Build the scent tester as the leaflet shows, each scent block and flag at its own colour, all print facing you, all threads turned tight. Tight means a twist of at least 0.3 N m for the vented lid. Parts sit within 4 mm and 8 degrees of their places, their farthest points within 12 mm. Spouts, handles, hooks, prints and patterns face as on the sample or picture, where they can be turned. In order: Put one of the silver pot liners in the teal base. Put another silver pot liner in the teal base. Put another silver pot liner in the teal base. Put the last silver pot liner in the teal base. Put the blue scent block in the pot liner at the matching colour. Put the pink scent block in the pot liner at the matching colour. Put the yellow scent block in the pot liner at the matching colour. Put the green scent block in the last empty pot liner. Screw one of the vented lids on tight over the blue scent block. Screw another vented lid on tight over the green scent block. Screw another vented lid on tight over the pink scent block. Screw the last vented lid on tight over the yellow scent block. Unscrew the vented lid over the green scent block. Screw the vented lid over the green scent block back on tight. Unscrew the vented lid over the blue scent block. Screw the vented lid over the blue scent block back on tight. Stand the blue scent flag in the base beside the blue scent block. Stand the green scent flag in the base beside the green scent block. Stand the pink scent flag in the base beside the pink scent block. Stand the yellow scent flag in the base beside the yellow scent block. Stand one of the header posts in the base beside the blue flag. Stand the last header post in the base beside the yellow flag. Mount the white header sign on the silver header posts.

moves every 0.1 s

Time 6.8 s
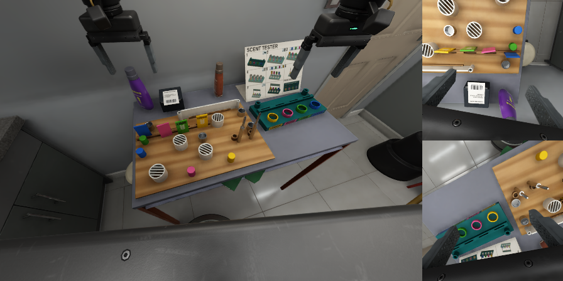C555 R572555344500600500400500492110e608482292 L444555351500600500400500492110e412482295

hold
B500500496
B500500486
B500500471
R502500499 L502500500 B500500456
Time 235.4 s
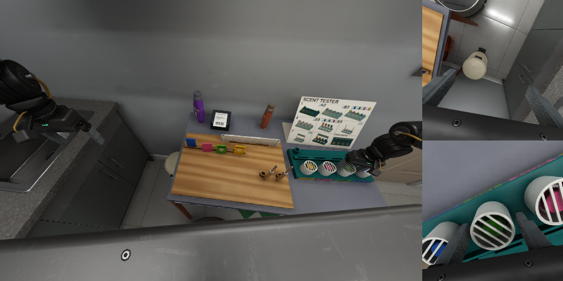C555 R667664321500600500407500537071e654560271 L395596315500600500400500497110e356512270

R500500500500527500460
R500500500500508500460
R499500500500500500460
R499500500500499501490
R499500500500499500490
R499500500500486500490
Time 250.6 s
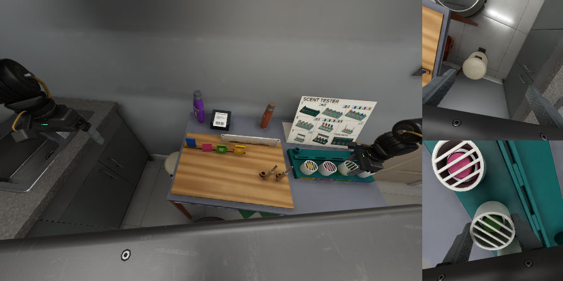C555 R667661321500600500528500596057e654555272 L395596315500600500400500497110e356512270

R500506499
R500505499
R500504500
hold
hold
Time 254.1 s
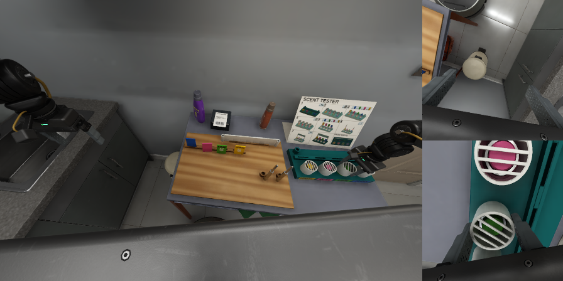C555 R667663321500600500471500596057e654561271 L395596315500600500400500497110e357512271

hold
R500502500500500500514
hold
hold
hold
R500500500
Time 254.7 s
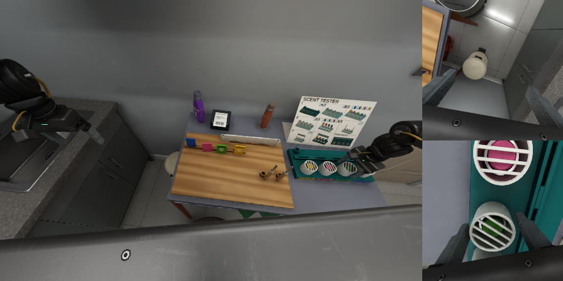C555 R667663321500600500471500596071e654561271 L395596315500600500400500497110e356512270

hold
R499499500500496500500
R499499500500475500500
R500500500500452500500
R500500500500439500500
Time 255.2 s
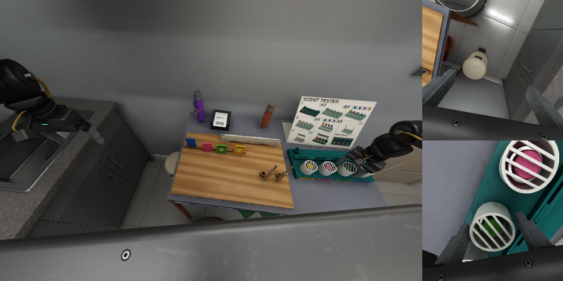C555 R667663321500600500433500574071e654561271 L395596315500600500400500497110e357512270

R500500500500437500500
R500499500500437500500
R500499499500436500500
R500499499500437500500
R500500500500436500500e500496503
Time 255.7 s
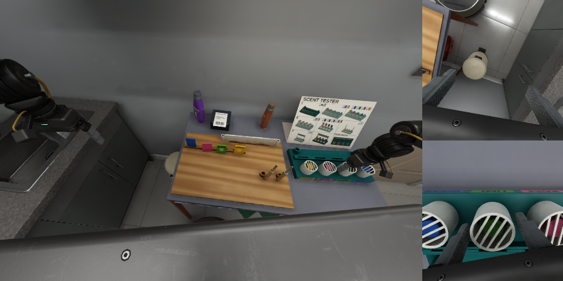C555 R667663321500600500404500472071e654560271 L395596315500600500400500497110e357512270

R500500500500437500500
R499500501500437500500
R500500499500436500500
R500499500501435500500
R501499500501436500500
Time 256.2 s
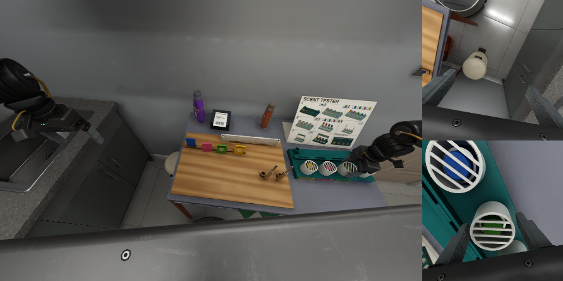C555 R667662321500600500483500401071e654559272 L395596315500600500400500497110e357512270

R500500500500436499500
R500500500500436499500e499494502
R500499500500436500500
R500499500500436500500
R499500500500436500500
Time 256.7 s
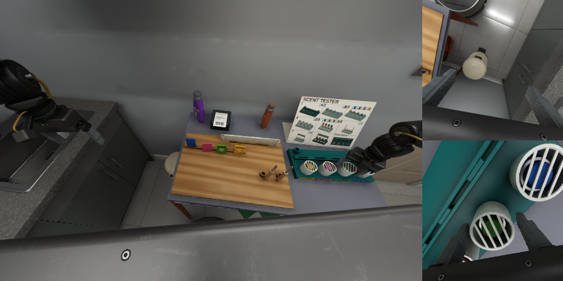C555 R667663321500600500582500442071e654557272 L395596315500600500400500497110e357512270

R500500500500436500500
R500500500500440500460
R500500500500462500460
R500499500500484500460
R500499500500497500460
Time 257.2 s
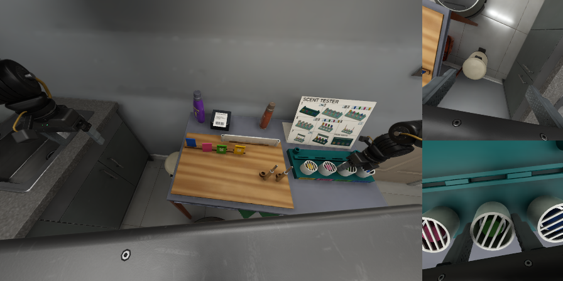C555 R667663321500600500600500507057e654557273 L395596315500600500400500497110e356512270

R500500500500504500490
R500500500500526500490
R500501500500548500490
R500502500500561500500
R500502500500563500500
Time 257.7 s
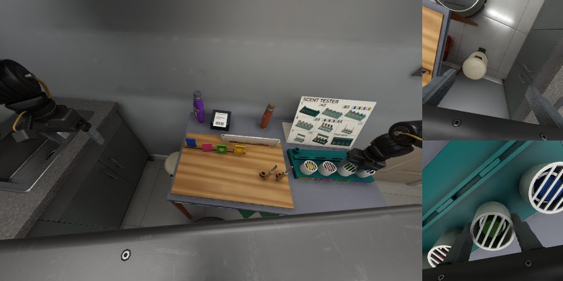C555 R667663321500600500583500444057e654558273 L395596315500600500400500497110e357512271

R500502500500564500500e500500501
R500502500500564500500
R500502500500564500500
R500502500500563500500
R500502500500564500500
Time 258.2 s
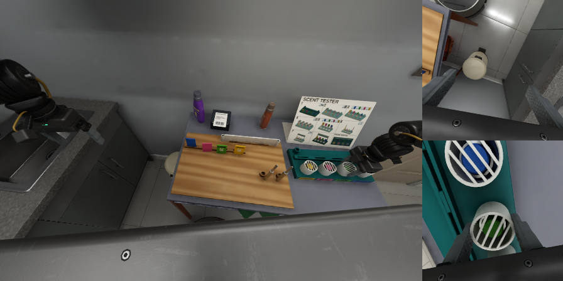C555 R667663321500600500486500401057e654559272 L395596315500600500400500497110e357512271

R500502500500563500500
R500502500500564500500
R500502500500564500500
R500502500500564500500
R500502500500564500500e500501501
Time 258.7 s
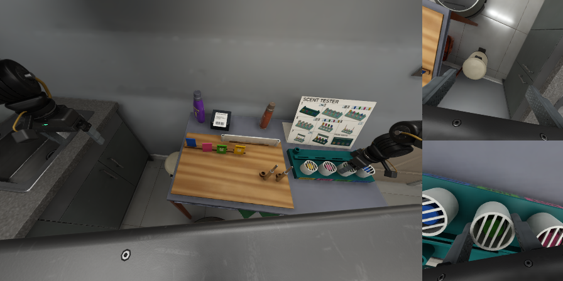C555 R667663321500600500405500470057e654560271 L395596315500600500400500497110e357512271

R500502500500563500500
R500502500500564500500
R500502500500564500500
R500502500500564500500
R500502500501565500500
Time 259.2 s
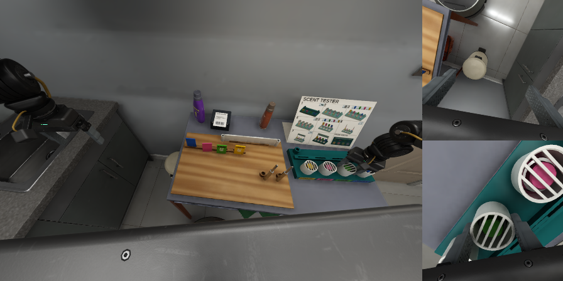C555 R667663321500600500432500573057e654561271 L395596315500600500400500497110e357512270

R500501500501560500500
R500501500500539500500
hold
hold
hold
R500501500501500500514
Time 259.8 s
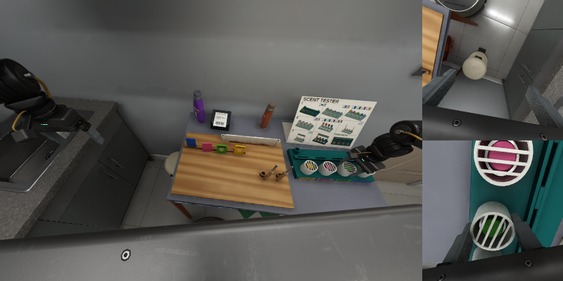C555 R667663321500600500471500596057e654562271 L395596315500600500400500497110e357512270

hold
hold
hold
R500500500500496500500
R500500500500475500500e500497504
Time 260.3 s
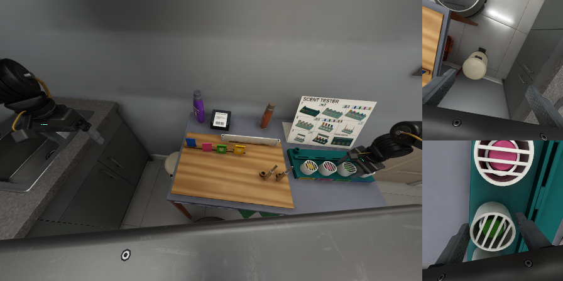C555 R667663321500600500470500595071e654562270 L395596315500600500400500497110e356512270

R500500500500452500500
R500499500500439500500
R500500499500436500500
R500499500500437500500
R500499500500437500500
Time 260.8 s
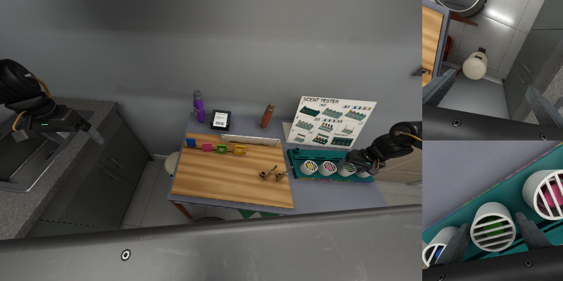C555 R667663321500600500404500527071e654561271 L395596315500600500400500497110e356512270

R499499500500437499500
R499500500500435499500
R500500500500436500500e499495501
R501500500500437500500
R500500500500437500500
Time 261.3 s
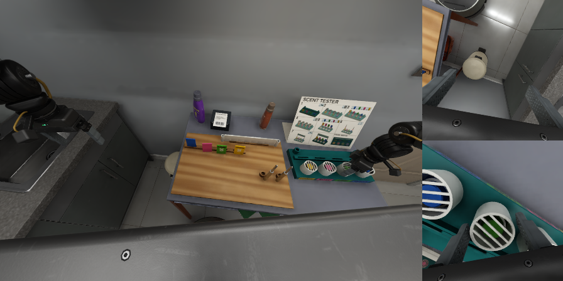C555 R667664321500600500434500425071e654560272 L395596315500600500400500497110e356512271

R499500500500437500500
R500499501500437500500
R500499500500437500500
R500500500500437500500
R500500500501436500500e501495502
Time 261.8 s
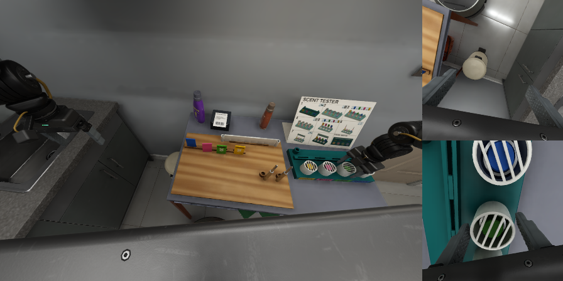C555 R667664321500600500538500408071e654559272 L395596315500600500400500497110e356512270

R500500500501436500500
R500499500500441500460
R500499499500461499460
R500500500500484500460
R500500500500497500460
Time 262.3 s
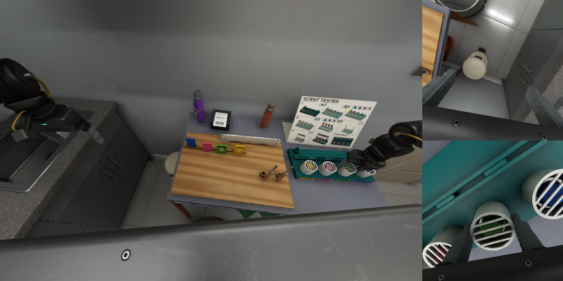C555 R667663321500600500593500463057e654557273 L395596315500600500400500497110e356512270

R500500500500504500490
R500501500500525500490
R500502500500549500490
R500502500500562500500
R500502500500564500500
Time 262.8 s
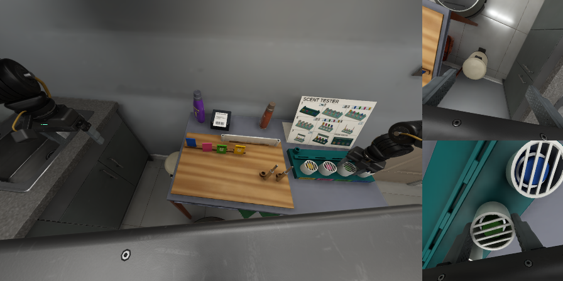C555 R667663321500600500560500420057e654558273 L395596315500600500400500497110e357512270

R500502500500564501500
R500502500500565501500
R500502500500565500500e499500499
R500502500500564500500
R500502500500564501500
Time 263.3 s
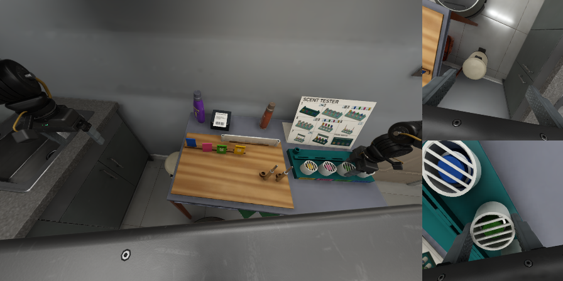C555 R667664321500600500454500411057e654559272 L395596315500600500400500497110e357512271

R500502500500564500500
R500502500500564500500
R500502500501565500500
R500502500501565500500
R500502500501564500500
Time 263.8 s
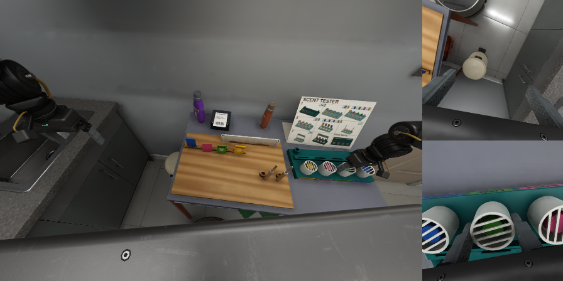C555 R667664321500600500400500503057e654561271 L395596315500600500400500497110e357512270

R500502500501564500500e501501500
R500502500501564500500
R500502500500564500500
R500502500500559500500
R500502500501539500500
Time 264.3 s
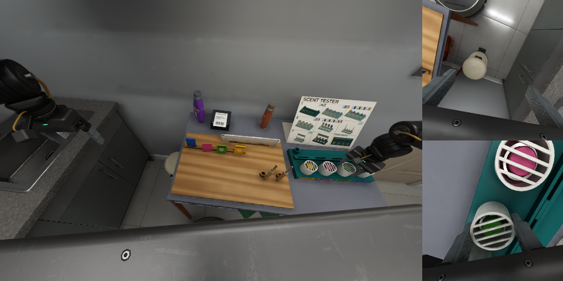C555 R667664321500600500457500590057e654562271 L395596315500600500400500497110e357512270

R500502500500517500500
hold
hold
R500502500500500500514
hold
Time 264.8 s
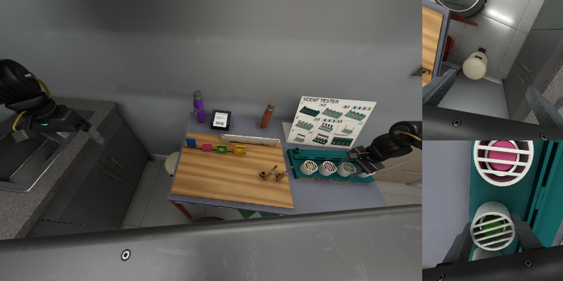C555 R667664321500600500471500596059e654562271 L395596315500600500400500497110e357512271

hold
hold
R500499500501496500500
R500499499501475500500
R500499499500452500500
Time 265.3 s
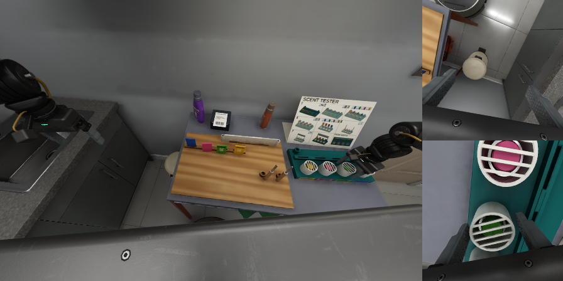C555 R667664321500600500459499591071e654562271 L395596315500600500400500497110e357512270

R500500500500439499500e500496503
R500500501500436499500
R500499500500437500500
R499499500500437500500
R500499500500436500500
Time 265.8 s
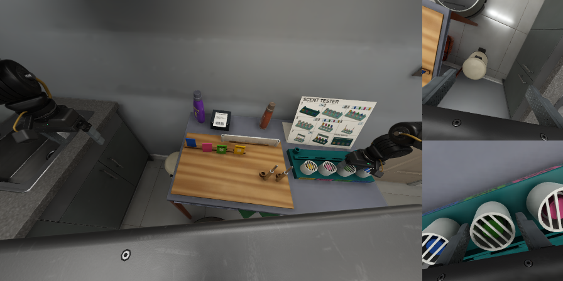C555 R667664321500600500400500506071e654561271 L395596315500600500400500497110e356512270

R500500500500436500500
R500500500500436500500
R500500500500437499500
R500500500500435499500e500496502
R500499500500436500500
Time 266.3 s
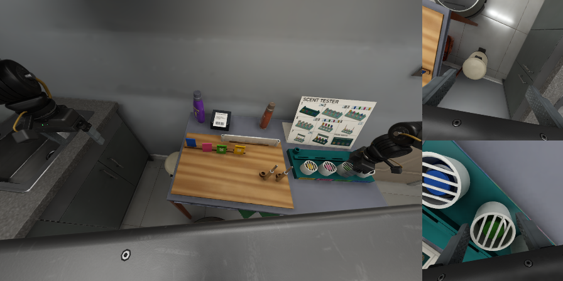C555 R667664321500600500452500413071e654560272 L395596315500600500400500497110e356512270

R499499500500436500500
R500500499500437500500
R500500500500437500500
R500499500500437500500
R500499500500436500500e500496503
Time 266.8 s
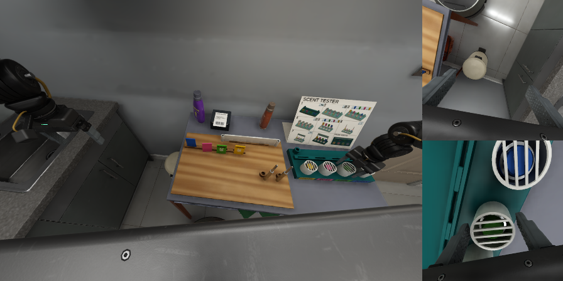C555 R667664321500600500557500418071e654559272 L395596315500600500400500497110e356512270

R500500500501440500460
R500500500501460500460
R500500499500484500460
hold
R500500500500500500500
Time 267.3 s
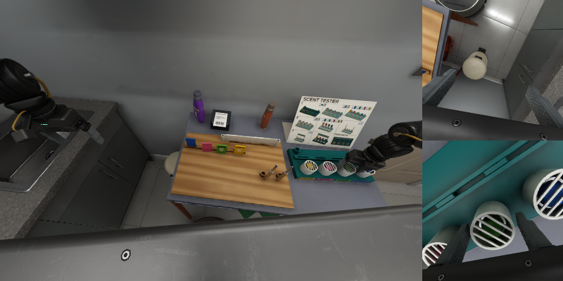C555 R667663321500600500593500463067e654557273 L395596315500600500400500497110e356512270

R500500500500500500460
R500500500500500500490
R500500500500500500490
R500500500500504500490
R500501500500523500500
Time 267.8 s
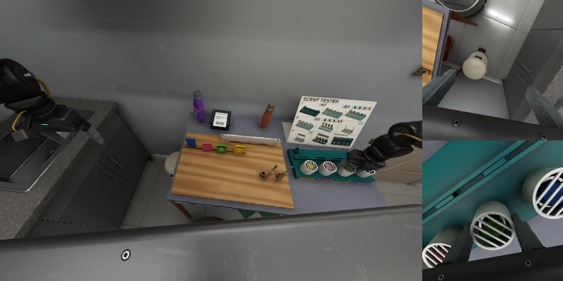C555 R667663321500600500591500459057e654558273 L395596315500600500400500497110e357512270

R500502500500543500500
R500502500500554500500
R500503500500557500500
R500503500500558500500
R500503500500558500500e500501502
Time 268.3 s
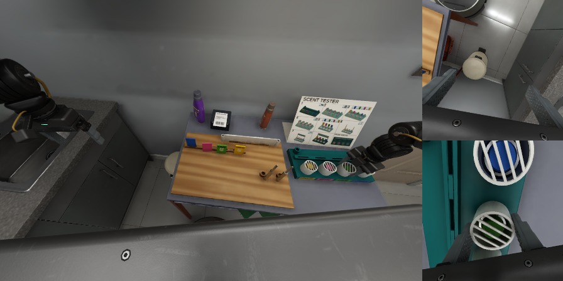C555 R667664321500600500519500402057e654559272 L395596315500600500400500497110e357512271

R500503500500558500500
R500504500500557500500
R500504500500558500500
R500504500500558500500
R500505499500558501500
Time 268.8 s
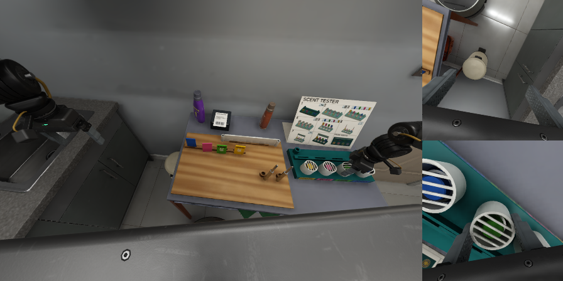C555 R667664321500600500427500431057e654560272 L395596315500600500400500497110e357512271

R500505499500558501500
R500505499500558501500
R500505499500558501500
R500506499500558501500e499500500
R500506499500558501500
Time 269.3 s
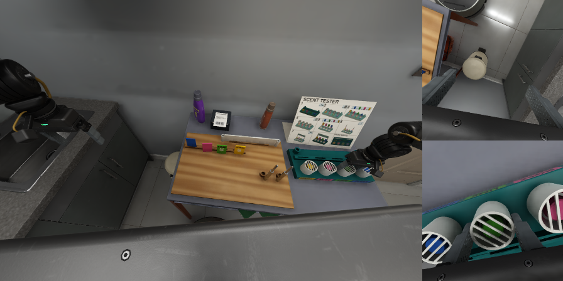C555 R667664321500600500403500525057e654561272 L395596315500600500400500497110e357512271

R500506499500558501500
R499506499500554501500
R499506499501536501500
hold
hold
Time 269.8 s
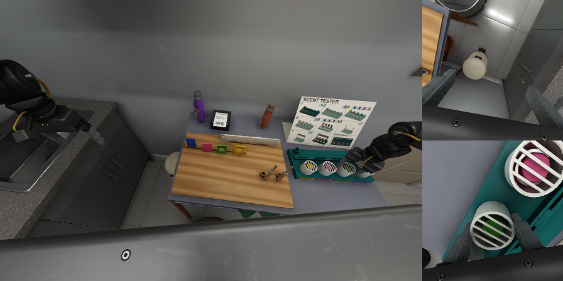C555 R667664321500600500434501575057e654562272 L395596315500600500400500497110e357512271

hold
R499506499501505500500
R499506499501508501500
hold
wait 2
R500506500500507500514
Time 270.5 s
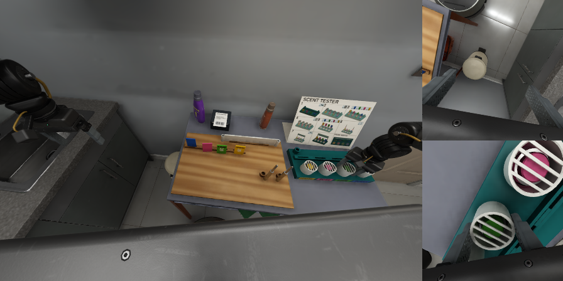C555 R667664321500600500435500576057e654562271 L395596315500600500400500497110e357512271

hold
hold
R500504500500505501500
R500498500
R500486499
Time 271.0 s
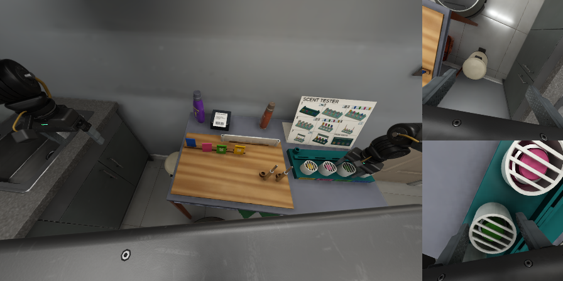C555 R667665321500600500439500580071e654562271 L395596315500600500400500497110e356512270

R500474499
R503466499500502500500
R507465500500505500500
R515471500500510500500
R524481499499515500500
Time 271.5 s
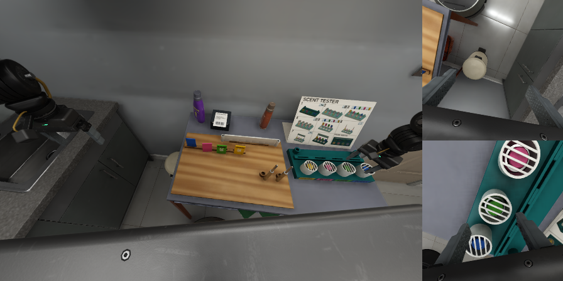C555 R671650321500600501448500585071e656557267 L395596315500600500400500497110e357512270

R530491498499519500500
R531499499500520500500
R530507499500520500500
R528512499500518500500
R522516499500514500500
